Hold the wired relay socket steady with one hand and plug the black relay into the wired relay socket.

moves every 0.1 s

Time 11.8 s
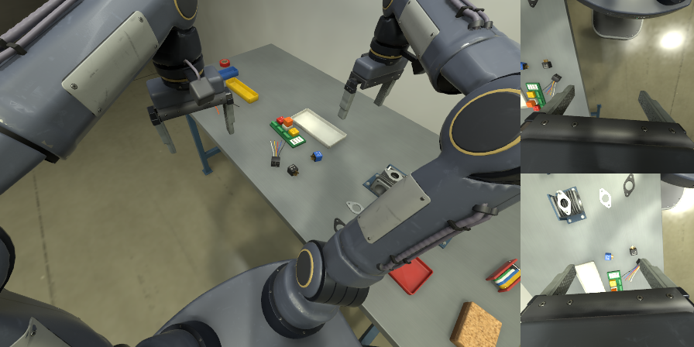C553 R562585366500600500410500456110e557534288 L468577331500600500410500457110e438534260

R499499499500500500460 L500499498500500500460
R496503499499500499460 L502503501501502500460
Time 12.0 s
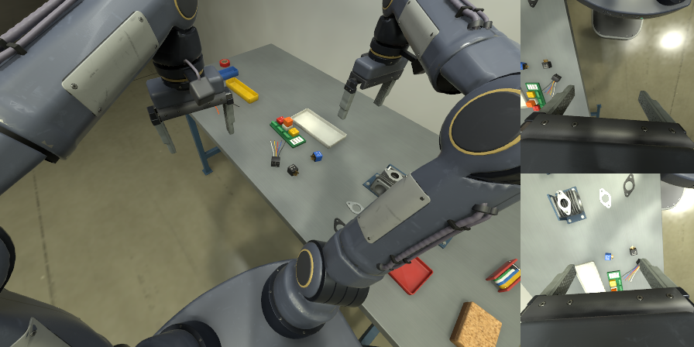C553 R562585366500600500410500457110e557534288 L468577331500600500410500457110e438534261

R492510499498499499460 L506509505503504500460
R486521500496497497500 L511517512505507501500
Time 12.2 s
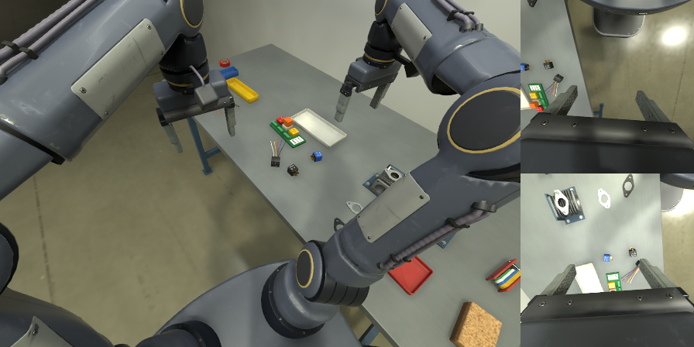C553 R560588366501600497410500456102e557534289 L470579333500600503408501460093e438534261

R479531501494496496500 L517524518508511501460
R473539502492496495460 L521531522510514501472
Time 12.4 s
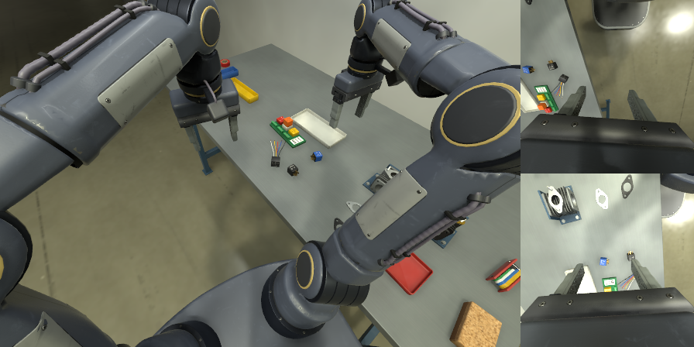C553 R555596367505600492412501453073e557535292 L474585338499600509405502469064e440535262

R471542502492496494474 L523533524511515501500
R469543503492495494500 L525534525511516501500
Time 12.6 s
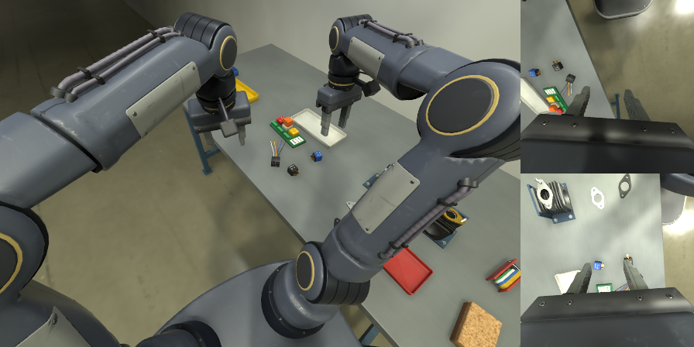C553 R548606368510599486413501450054e557536298 L480593343500599516402503480058e441536264

R470543503491495495500 L524534525511516501500
R470544502491495495500 L521529521509513501500
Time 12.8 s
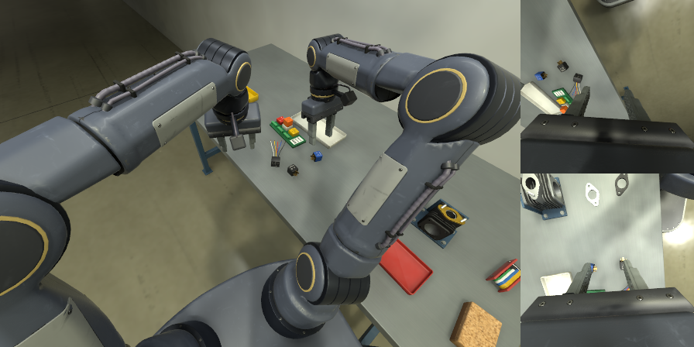C554 R542615369514597479416501447054e555538306 L485600349501597524400503492058e443537267

R471543502492495495500 L516521515507510501500
R472542502492495495500 L510513509505507500500
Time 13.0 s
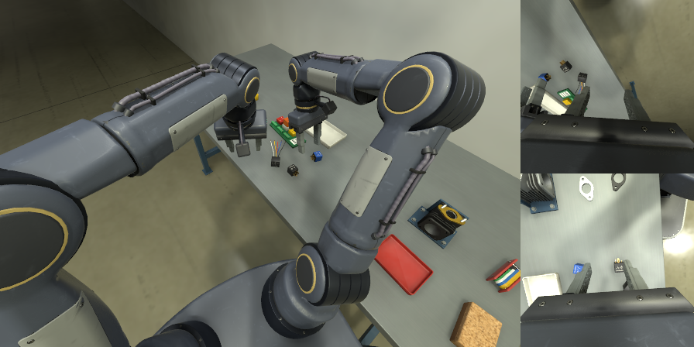C554 R536625369519595474418501443054e553542314 L488605352502596528400503499058e445538269

R475540502493496495500 L504506504503503500500
R479535502494497496500
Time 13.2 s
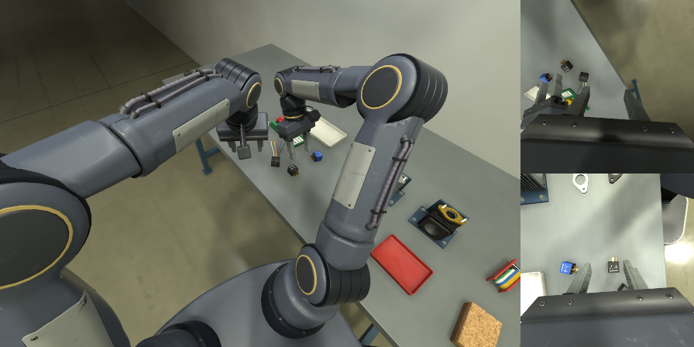C554 R530634370523592469419500441054e549546323 L489606352503596529400503500058e446538269

R485527501496498497500
R491518500498498499500
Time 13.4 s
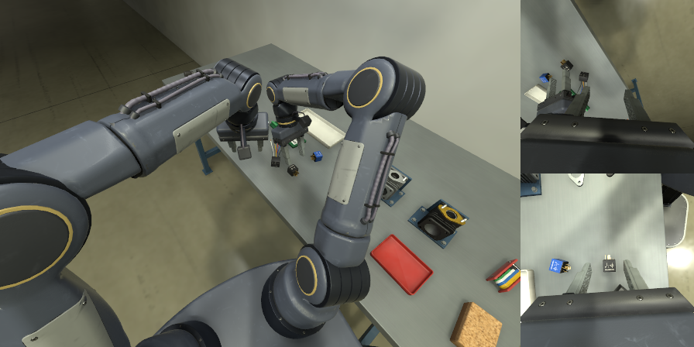C554 R528640370526591467420500440054e546549328 L489606352503596529400503500058e446538269

R496509499
R498502499500500500500
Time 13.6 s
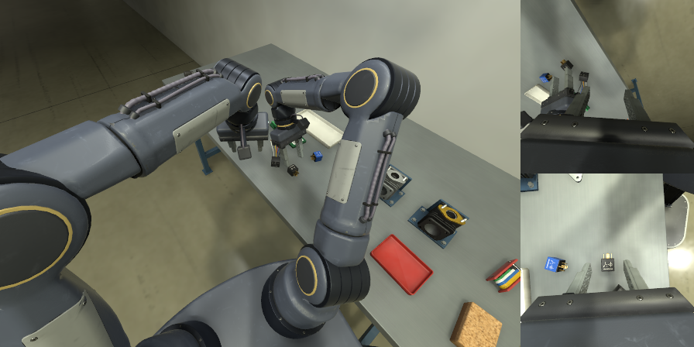C554 R527641371526591467421500439054e546550329 L489605352503596529400503500058e446538269

hold
hold
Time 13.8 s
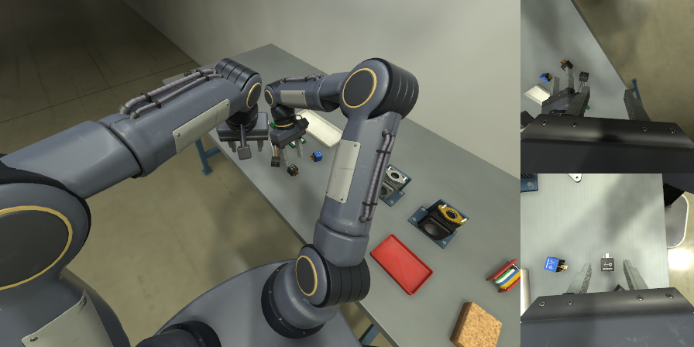C554 R527641371526591466421500439054e545551330 L489605352503596529400503500058e446538269

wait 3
R500498498 L499499498
L499499497
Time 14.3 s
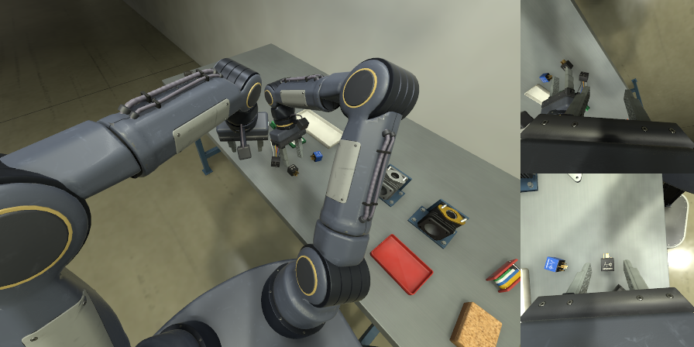C554 R527641371526591466421500439054e545550330 L489605352503596529400503500058e446538269

hold
R499499498
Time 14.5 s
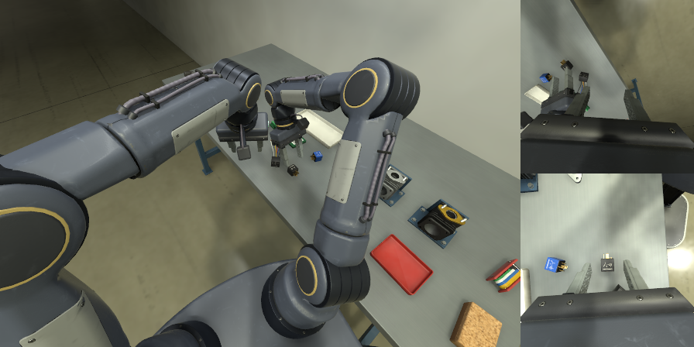C554 R527641370526591466421500439054e546550330 L489605352503596529400503500058e445538269

hold
hold
R500503499
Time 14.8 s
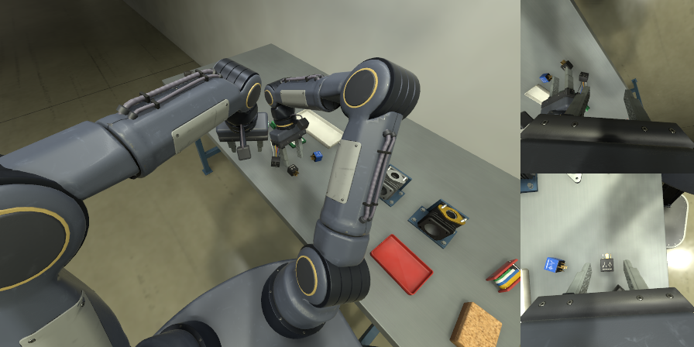C554 R527641370526591466421500439054e546550329 L489605352503596529400503500058e445538269

R500508499500501500500
R500515499500502500500
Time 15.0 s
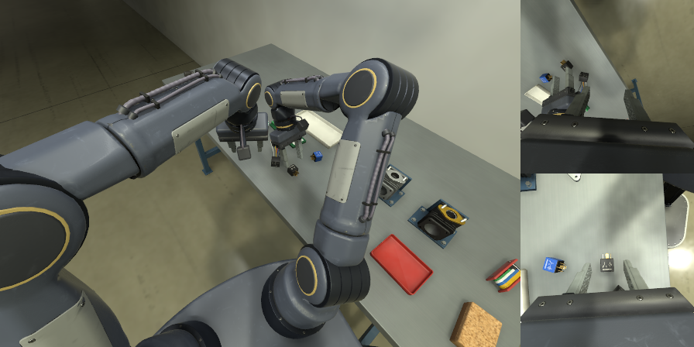C554 R527643370525591466420500440054e545551330 L489605352503596529400503500058e445538269

R500520499500503500500
R500522499500503500500
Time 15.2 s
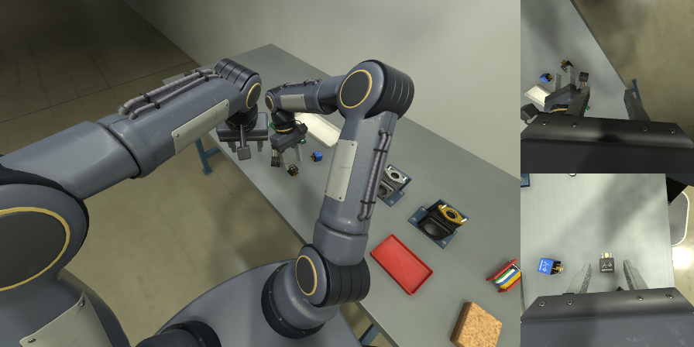C554 R527647370525591466419500441054e545553332 L489605352503596529400503500058e446538269

R500520499
R500515499501501500500
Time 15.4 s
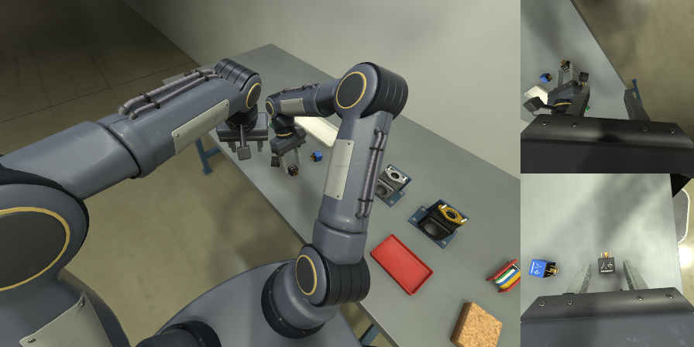C554 R527652370524591465418500443054e545554334 L489605352503596529400503500058e445538269

R500510499
R500504499
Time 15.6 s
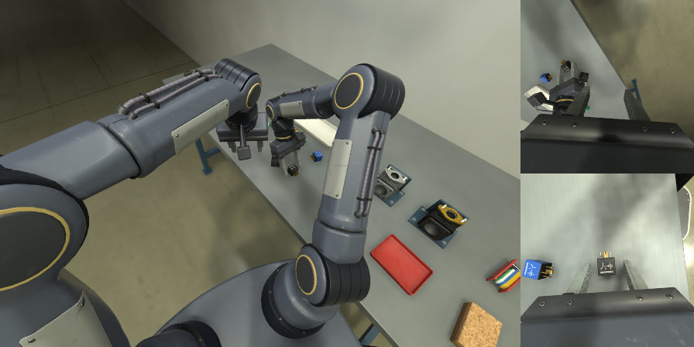C554 R527654370524591466418500443054e544555335 L489605352503596529400503500058e445538269

hold
R499499499500500500460
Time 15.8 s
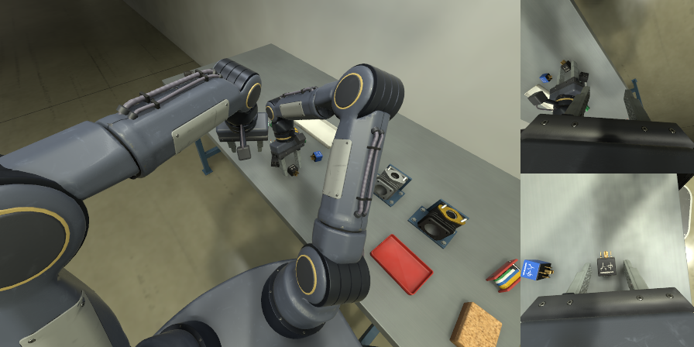C554 R527655370524591466418500443054e544555335 L489605352503596529400503500058e445538269

R499499499500500500460
R500499499500500500460
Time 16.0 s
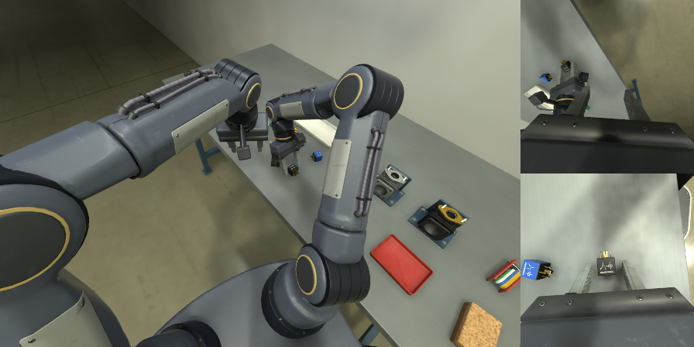C554 R527655371524591465418500443042e544556335 L489605352503596529400503500058e445538269

R500499499500500500460
R500499499500500500465
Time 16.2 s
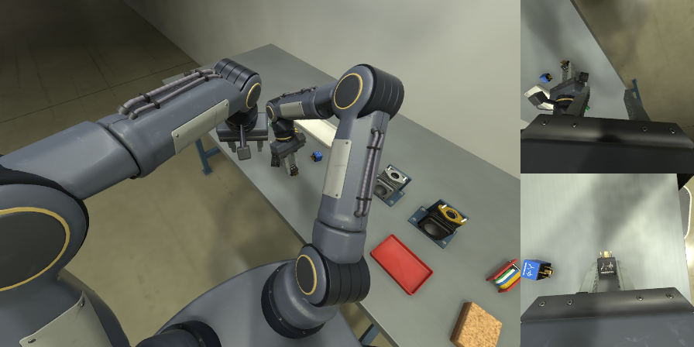C554 R527655371524591465418500443027e544556335 L489605352503596529400503500058e445538269

hold
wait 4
R499492499
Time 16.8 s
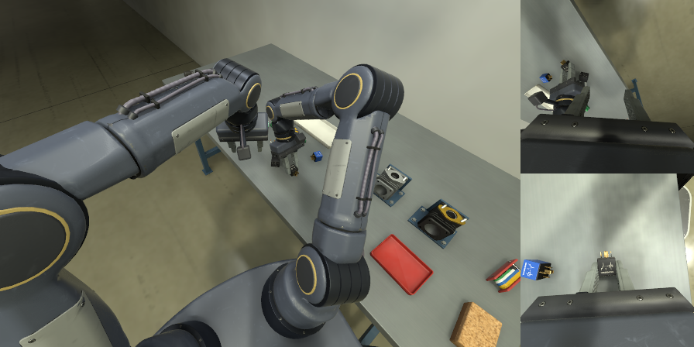C554 R527655371524591465418500443027e544556335 L489605352503596529400503500058e445538269

R499483498
R499474498501499501500
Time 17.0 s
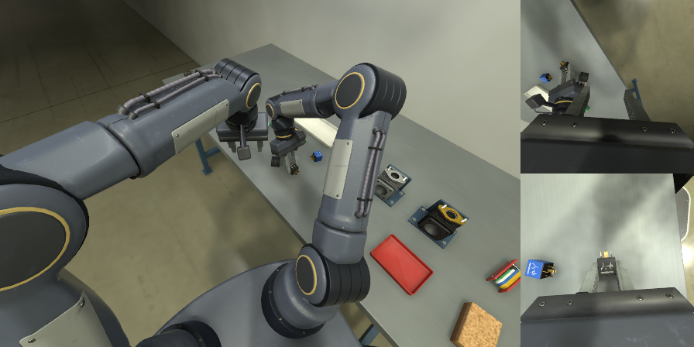C554 R527651370524591465418500443027e545554334 L489605352503596529400503500058e445538269

R500469498503499502500
R501470497506498504500
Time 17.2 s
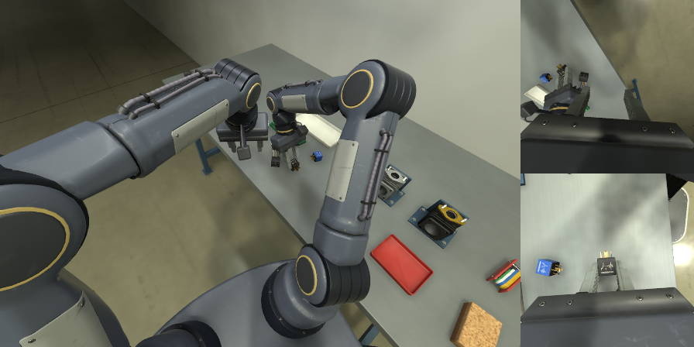C554 R527645370523592468418500442027e546551330 L489605352503596529400503500058e445538269

R502475495508496506500
R503479494511494509500
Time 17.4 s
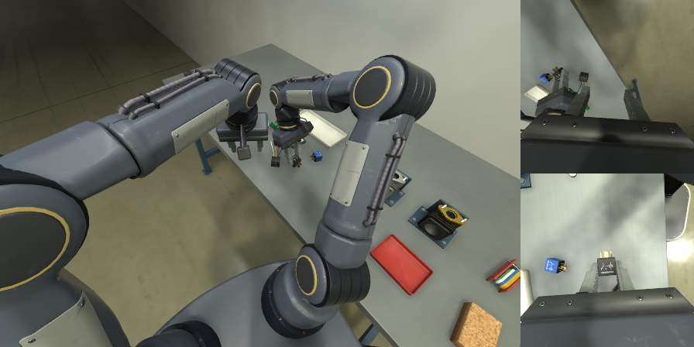C554 R528639370519595474420500440027e548547324 L489605352503596529400503500058e445538269

R503483494513493511500
R502485494513493511500
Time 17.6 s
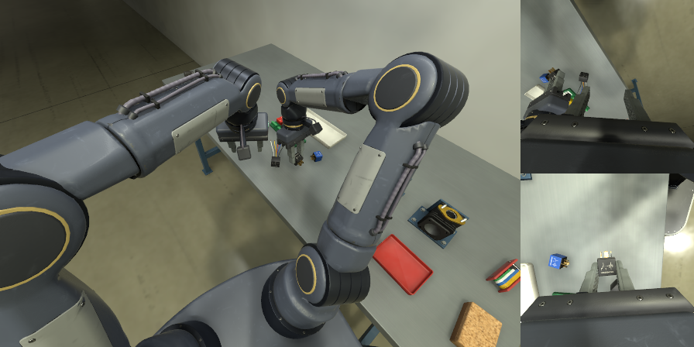C554 R528636369513598484423500436027e552542315 L489605352503596529400503500058e445538269

R502485493513494511500
R502484493514494511500
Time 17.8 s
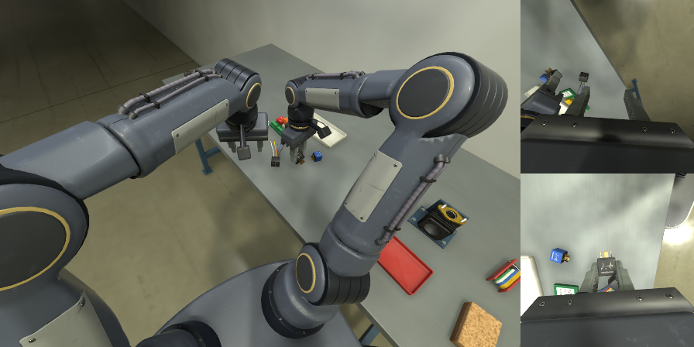C554 R529633367505600495427500432027e555539307 L489605352503596529400503500058e445538269

R502484493514493511500
R502484494514493511500
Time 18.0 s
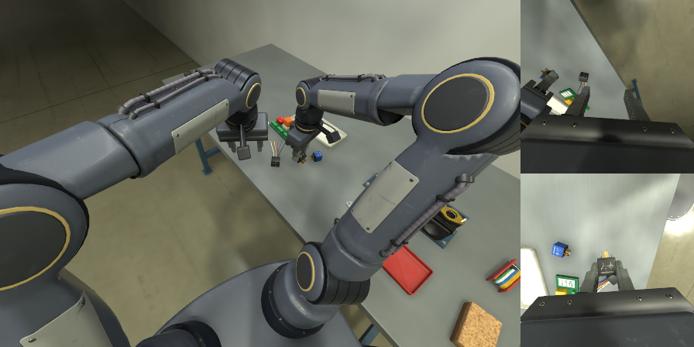C553 R529630366497600505430502428027e557536298 L489605352503596529400503500058e445538269

R502483494514493511500
R502483493513493511500
